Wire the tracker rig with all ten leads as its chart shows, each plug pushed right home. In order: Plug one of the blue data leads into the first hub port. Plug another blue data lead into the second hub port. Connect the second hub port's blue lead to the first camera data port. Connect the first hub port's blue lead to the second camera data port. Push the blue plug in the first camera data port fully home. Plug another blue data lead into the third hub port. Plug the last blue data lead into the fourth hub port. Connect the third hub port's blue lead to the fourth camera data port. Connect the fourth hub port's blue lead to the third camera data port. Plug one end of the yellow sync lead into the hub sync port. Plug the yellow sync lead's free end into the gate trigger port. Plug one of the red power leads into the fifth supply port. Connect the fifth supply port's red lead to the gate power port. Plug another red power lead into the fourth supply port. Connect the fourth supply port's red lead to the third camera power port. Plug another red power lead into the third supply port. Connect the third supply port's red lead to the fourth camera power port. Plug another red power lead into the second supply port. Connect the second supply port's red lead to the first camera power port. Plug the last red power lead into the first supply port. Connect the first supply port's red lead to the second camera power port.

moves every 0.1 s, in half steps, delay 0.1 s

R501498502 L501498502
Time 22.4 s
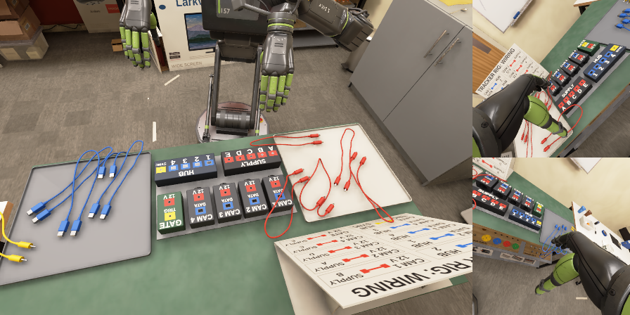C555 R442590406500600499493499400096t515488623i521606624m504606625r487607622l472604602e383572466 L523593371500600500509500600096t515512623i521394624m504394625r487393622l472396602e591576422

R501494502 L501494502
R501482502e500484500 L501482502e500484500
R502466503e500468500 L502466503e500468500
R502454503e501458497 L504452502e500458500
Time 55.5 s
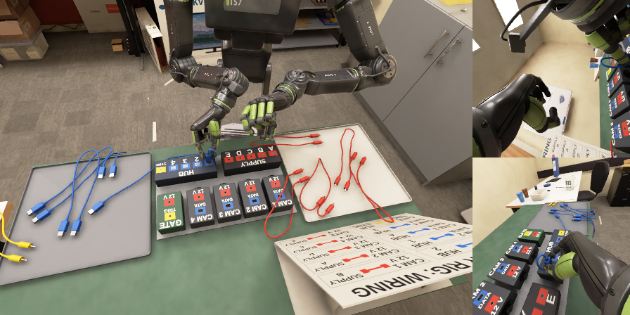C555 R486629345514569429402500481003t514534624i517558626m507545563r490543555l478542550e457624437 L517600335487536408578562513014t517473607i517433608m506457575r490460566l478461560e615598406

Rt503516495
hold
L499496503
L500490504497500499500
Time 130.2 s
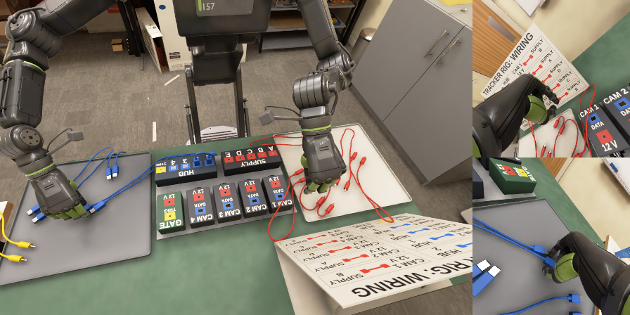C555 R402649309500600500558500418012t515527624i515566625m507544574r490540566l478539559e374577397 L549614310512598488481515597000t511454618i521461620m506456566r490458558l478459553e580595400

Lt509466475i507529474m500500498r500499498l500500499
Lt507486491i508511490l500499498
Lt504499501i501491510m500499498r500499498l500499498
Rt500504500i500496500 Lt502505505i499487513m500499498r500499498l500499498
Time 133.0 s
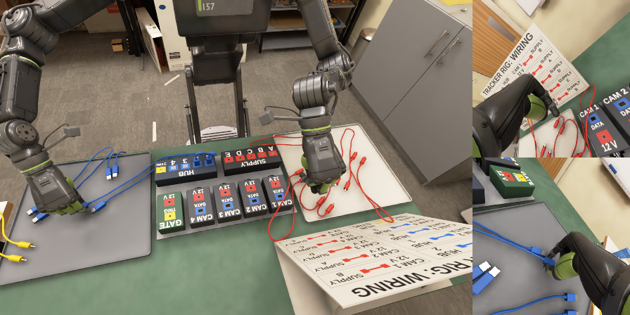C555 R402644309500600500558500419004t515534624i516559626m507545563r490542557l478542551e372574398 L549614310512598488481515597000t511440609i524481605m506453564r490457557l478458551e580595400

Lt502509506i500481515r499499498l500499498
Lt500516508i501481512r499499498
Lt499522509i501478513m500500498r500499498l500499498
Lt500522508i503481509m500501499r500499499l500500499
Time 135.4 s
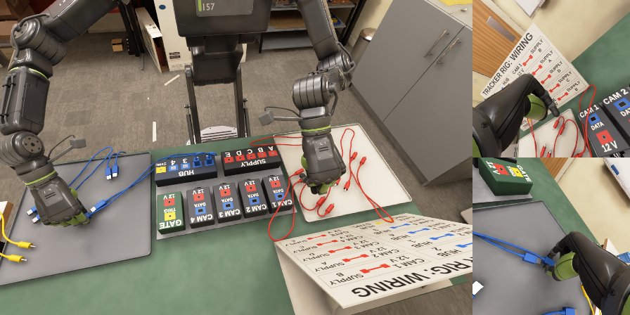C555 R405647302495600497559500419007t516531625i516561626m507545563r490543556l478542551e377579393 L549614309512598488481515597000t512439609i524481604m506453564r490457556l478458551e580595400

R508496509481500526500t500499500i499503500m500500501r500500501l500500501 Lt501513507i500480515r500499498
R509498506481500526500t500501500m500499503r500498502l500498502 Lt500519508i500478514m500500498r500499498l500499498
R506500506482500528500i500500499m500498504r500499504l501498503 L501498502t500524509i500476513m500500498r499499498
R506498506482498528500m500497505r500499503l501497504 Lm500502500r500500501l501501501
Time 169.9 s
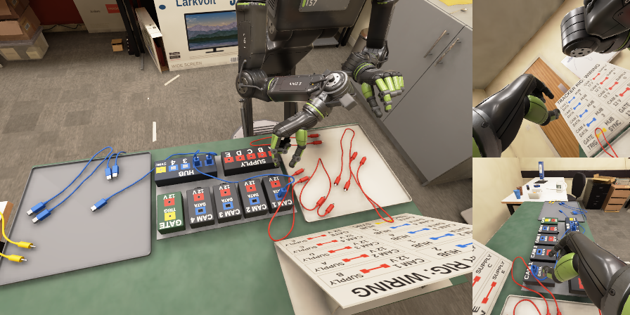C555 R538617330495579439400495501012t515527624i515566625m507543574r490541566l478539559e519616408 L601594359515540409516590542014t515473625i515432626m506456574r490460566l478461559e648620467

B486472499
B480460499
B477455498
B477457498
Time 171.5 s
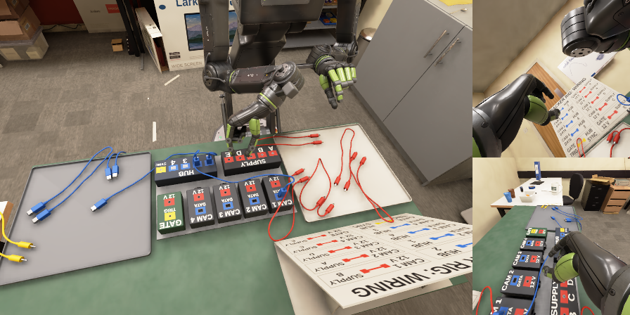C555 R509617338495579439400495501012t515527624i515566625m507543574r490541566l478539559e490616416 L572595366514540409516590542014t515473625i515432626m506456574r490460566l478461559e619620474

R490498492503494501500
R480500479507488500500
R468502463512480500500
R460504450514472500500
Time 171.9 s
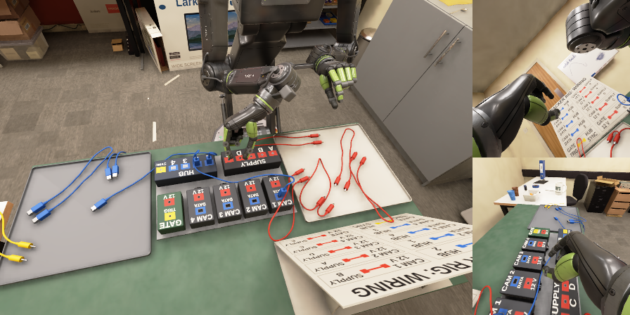C555 R505618333500582443400495492012t515527624i515566625m507543574r490541566l478539559e486615414 L572594366514539409516590541014t515473625i515432626m506456574r490460566l478461559e619620474

R452504445514468500500
R450502446515468502500
R449502456517466504500e443480481
R448502469517466504500e439482486
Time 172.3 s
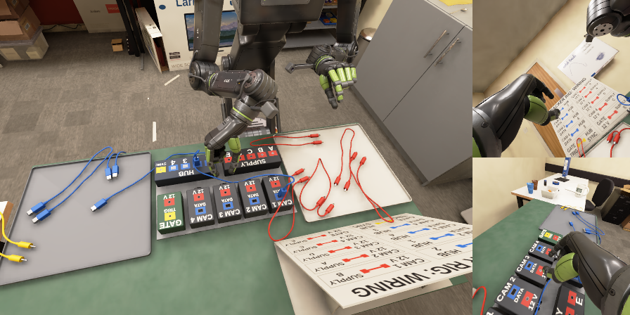C555 R497619323510588453404495471012t515527624i515566625m507543574r490541566l478539559e479612411 L572594366514540409516590541014t515473625i515432626m506456574r490460566l478461559e619620474

R448502476515468505500e441482492
R448504480514468508500
R446504482514466508500
R446504482514468508500
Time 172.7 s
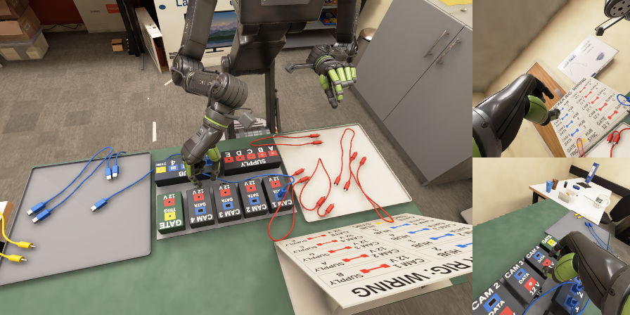C555 R486621317515593467415495447012t515527624i515566625m507543574r490541566l478539559e466608409 L572594366514539409516590541014t515473625i515432626m506456574r490460566l478461559e619620474

R448504480514468510500
R449504482514468510500
R449504482512468512500
R449502482510468513500
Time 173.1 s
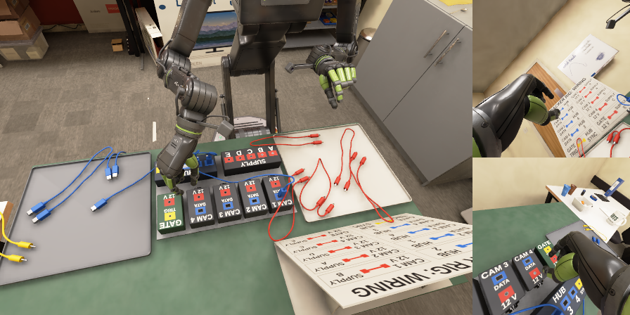C555 R474623313514597482431497428012t515527624i515566625m507543574r490541566l478539559e456603407 L572594366514540409516590542014t515473625i515432626m506456574r490460566l478461559e619620474

R450502484510468513500
R450504488510466513500
R453504492508466514500
R455502495506468513500
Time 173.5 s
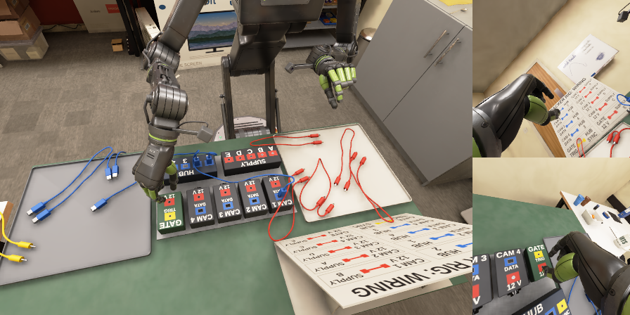C555 R461625310506600494455497411012t515527624i515566625m507543574r490541566l478539559e446596406 L572594366514540409516590542014t515473625i515432626m506456574r490460566l478461559e619620474

R455502500506466513500
R456502501504466514500
R456504501504466514500
R456504501504466514500
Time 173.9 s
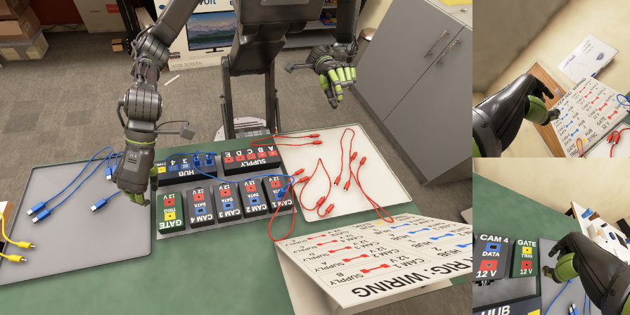C555 R450626309497600499480498402012t515527624i515566625m507543574r490541566l478539559e440591407 L572594366514539409516590541014t515473625i515432626m506456574r490460566l478461559e619620474

R455502500502468515500
R456502501501468516500
R456504501500466514500
R454504502500466514500
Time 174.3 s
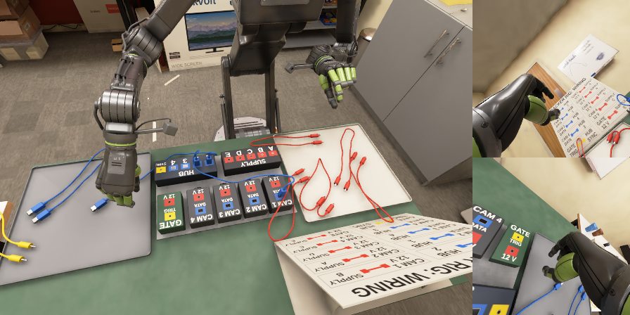C555 R440628309486599498505498400012t515527624i515566625m507543574r490541566l478539559e435587409 L572594366514540409516590542014t515473625i515432626m506456574r490460566l478461559e619620474

R454504502498466515500
R455502504498466515500
R455504507497466514500
R452504511495466515500
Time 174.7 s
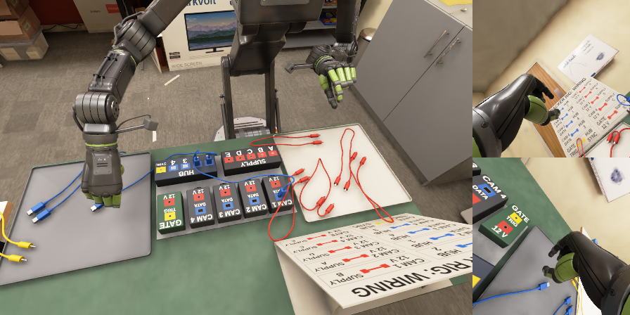C555 R429629309476597491531499405012t515527624i515566625m507543574r490541566l478539559e431584411 L572594366514540409516590542014t515473625i515432626m506456574r490460566l478461559e619620474

R452504518493466516500
R452504521493466516500
R451504523494468513500
R453504522493470511500
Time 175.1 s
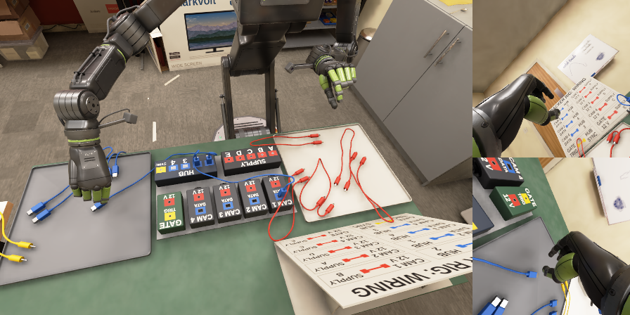C555 R418631312469593480554500416012t515527624i515566625m507543574r490541566l478539559e426582415 L572594366514539409516590541014t515473625i515432626m506456574r490460566l478461559e620620474

R464502518494476509500
R479498511495484508500
R490498506498492504500
hold
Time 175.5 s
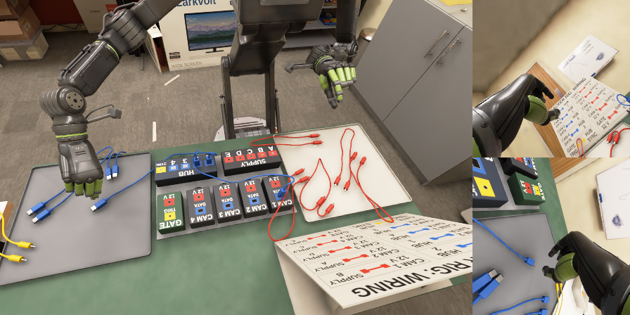C555 R412631314468591473564500423012t515527624i515566625m507543574r490541566l478539559e425581417 L572594366514540409516590542014t515473625i515432626m506456574r490460566l478461559e620620474

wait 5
R502496503
hold
hold
hold
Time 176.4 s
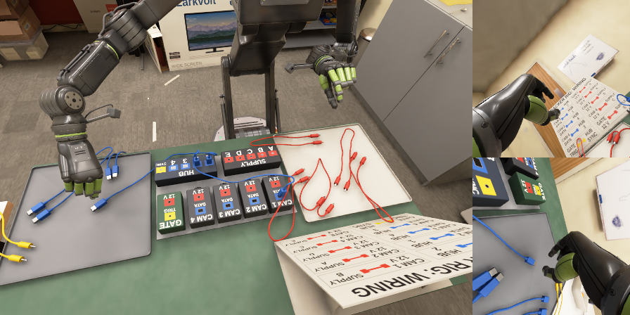C555 R412631314468591473565500424012t515527624i515566625m507543574r490541566l478539559e425581417 L572594366514540409516590542014t515473625i515432626m506456574r490460566l478461559e620620474

R504502502498498504500
R504510502494494509500
R503520505488492515500
R503526505482490520500
R504532507479488523500e494516532
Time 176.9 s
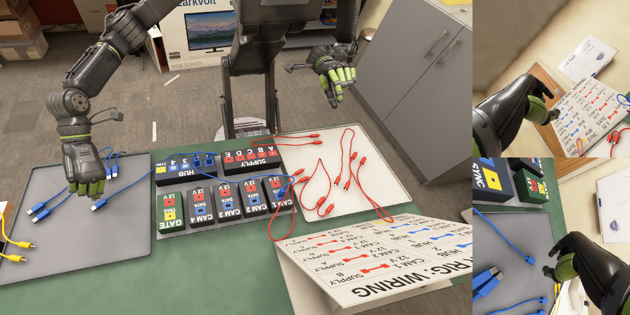C555 R412634314464587467567500426012t515527624i515566625m507543574r490541566l478539559e424583420 L572594366514540409516590542014t515473625i515432626m506456574r490460566l478461559e620620474

R504534507477488524500
R504534507478490521500
R506532506479490520500
R503530505483492515500
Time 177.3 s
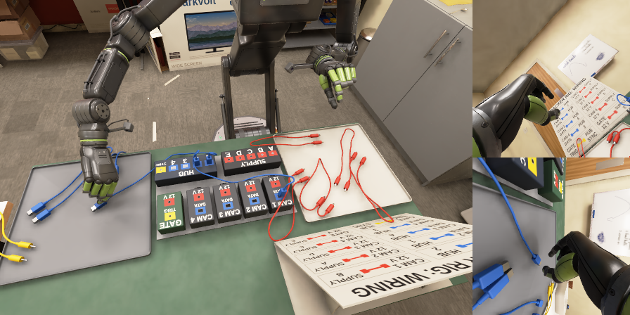C555 R413641314454573450573500432012t515527624i515566625m507543574r490541566l478539559e424587426 L572594366514540409516590542014t515473625i515432626m506456574r490460566l478461559e620620474

R500526504487494510500
R501520502
R501514502
R501508502
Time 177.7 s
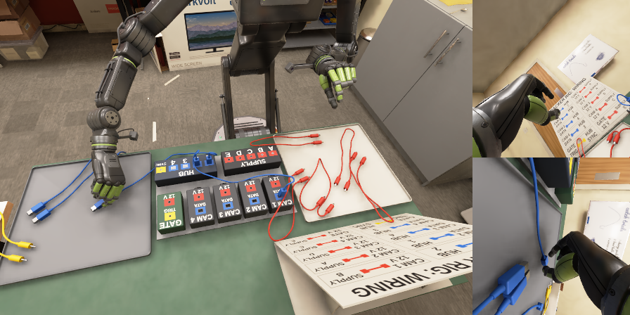C555 R413647314451565441577499436012t515527624i515566625m507543574r490541566l478539559e427592428 L572594366514539409516590541014t515473625i515432626m506456574r490460566l478461559e620620474

R503504501
hold
hold
R502498503
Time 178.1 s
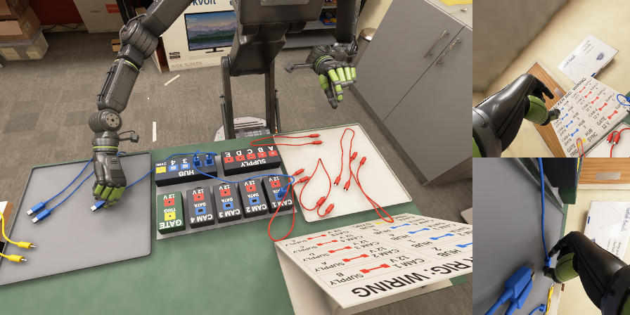C555 R413649314451565441577500436012t515528624i515566625m507543574r490541566l478539559e428594427 L572594366514539409516590541014t515473625i515432626m506456574r490460566l478461559e620620474

hold
hold
R501498502
R501502502
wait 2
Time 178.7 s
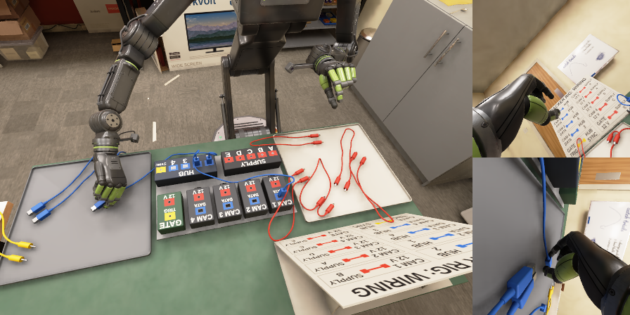C555 R413649315451564441577499436012t514528624i515566625m507543574r490541566l478539559e428594427 L572594366514539409516590541014t515473625i515432626m506456574r490460566l478461559e620620474

Rt501499501
hold
Rt501504500i501495500
Rt501505500
Rt501506500i501494500
Rt501505500i501493500
Rt501505500i501493500
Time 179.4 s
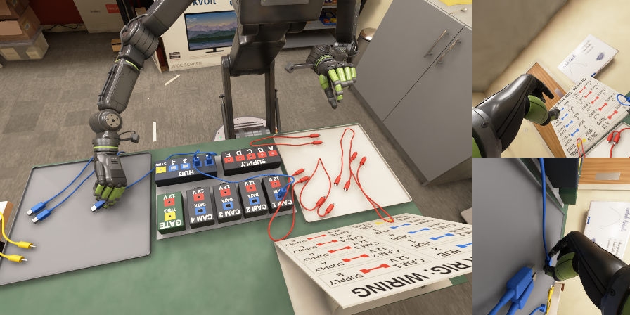C555 R413649314451564441577499436008t514531625i515564626m507543574r490541566l478539559e428594427 L572594366514539409516590541014t515473625i515432626m506456574r490460566l478461559e619621474

R501500502501500502500t501505500i501491499
Rt501502499i501494498
Rt501506498i502490497
Rt501510497i502487496m500500497r500500497l501500498
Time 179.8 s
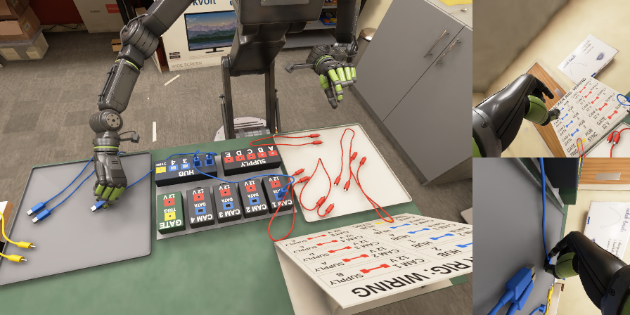C555 R413649314451564441577500436004t515534625i515561626m507544574r490541566l478539559e428594427 L572594366514539409516590541014t515473625i515432626m506456574r490460566l478461559e619621474

Rt501513496i502485495
Rm500500497r500500497l501500497
Rm500500497r500500497
Rm500500497l501500498
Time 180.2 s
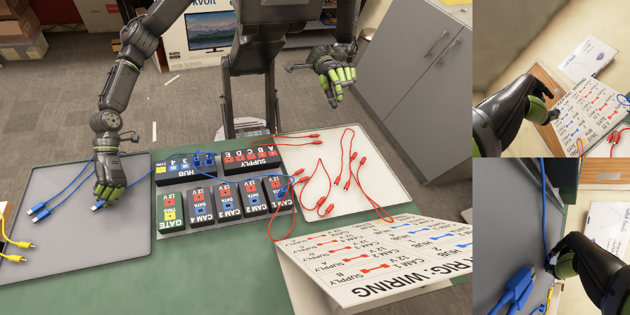C555 R413649314451564441577500436002t515535624i515561626m507544571r490541563l479539557e428594427 L572594366514539409516590541014t515473625i515432626m506456574r490460566l478461559e619621474

Rm500500497r500500497l500500498
hold
Rt501515495i503482494m500500497r500500497l500500498
Rt503524490i505473488m500500497r500501498l500501498
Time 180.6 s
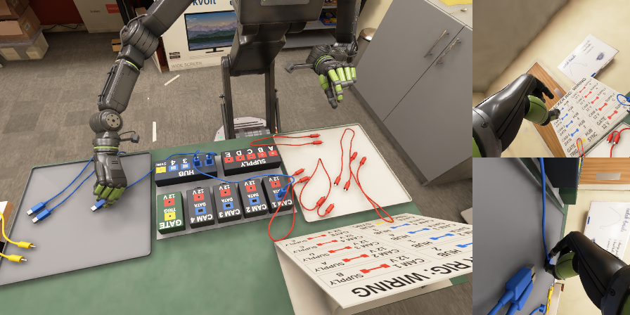C555 R413649314451564441577500436002t515535624i515561626m507544567r490540559l479539554e428594427 L572594366514539409516590541014t515473625i515432626m506456574r490460566l478461559e619621474

Rt504530486i507467484m500500497r500501498
Rm500501498l500501498
R499496503m500501498r499501498
R499488503l500501499
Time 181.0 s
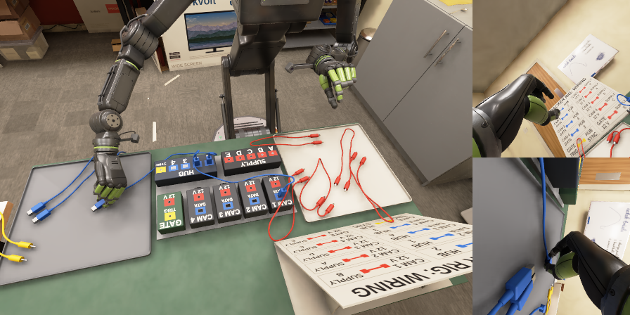C555 R413649314451564441577500436001t515536624i515561626m507545564r490541557l478541552e428594427 L572594366514539409516590541014t515473625i515432626m506456574r490460566l478461559e619620474

R501478502t503526489i506470486l500501499
R503468501t502518493i504477491m500500499r500501499
R504462502t501513496i503482494
R502468503r500501499
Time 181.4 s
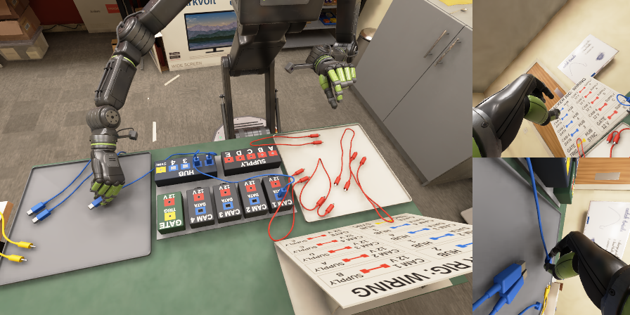C555 R413644314451564441577500436003t515535624i515560626m507545563r490543556l478542551e425590429 L572594366514539409516590541014t515473625i515432626m506456574r490460566l478461559e620620474

R501476502i503483494
Rt502516494
hold
R501496502
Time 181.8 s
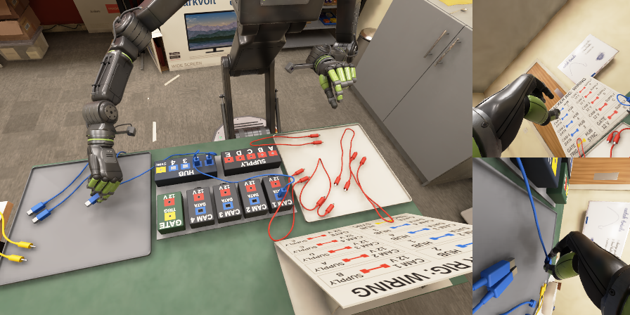C555 R413641314451564441577500436003t514534624i516559626m507545563r490543555l478542551e424589429 L572594366514539409516590541014t515473625i515432626m506456574r490460566l478461559e620620474

hold
hold
hold
R511486498504502495500 L510500489
R523476495508502490500 L520504471499502498500
